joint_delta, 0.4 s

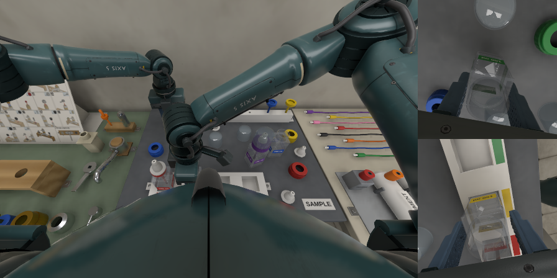R joints 103 3 -109 114 -85 68 19, 283 47 82, 0 0 -100, -100 1 0, 59. L joints 98 28 -111 84 -82 74 -121, 520 138 77, 1 0 -100, 9 -100 0, 47. Torso joints 360. Base. Head 0 52. Camera 104 0 481, 62 0 -79, 0 -100 0

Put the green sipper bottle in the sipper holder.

R548524564509572550479500 L500500500500500500500492 E499500
